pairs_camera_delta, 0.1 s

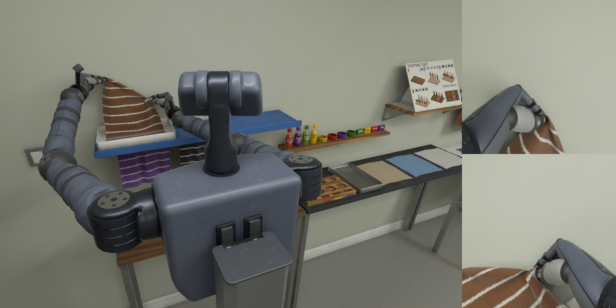R -365 -252 1299, -94 -10 34, 29 -76 58, 0, tips 14 41 126, 16 53 126, 6 45 63, -10 43 56, -22 42 51. L -537 -310 1177, 49 -26 83, 81 50 -32, 0, tips 14 -41 125, 17 -52 126, 6 -45 63, -11 -43 56, -22 -42 51. Base. Camera 1816, -1 -89 -45

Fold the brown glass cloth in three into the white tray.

R: position x=-1 y=+4 z=+4 rotation rx=-0.1 ry=+0.1 rz=+0.0 thumb thumb_x=+1 thumb_y=+12 thumb_z=-4 index index_x=+2 index_y=-11 index_z=-4 middle middle_x=+0 middle_y=+0 middle_z=+1 ring ring_x=+0 ring_y=+0 ring_z=+0 little little_x=+1 little_y=-1 little_z=+1 | L: position x=-2 y=+4 z=+3 rotation rx=+0.0 ry=+0.0 rz=+0.0 thumb thumb_x=+1 thumb_y=-10 thumb_z=-3 index index_x=+2 index_y=+10 index_z=-4 middle middle_x=+0 middle_y=+0 middle_z=+1 ring ring_x=+0 ring_y=+0 ring_z=+0 little little_x=+0 little_y=+0 little_z=+0 | base forward=+0 left=+0 turn_left=+0.0
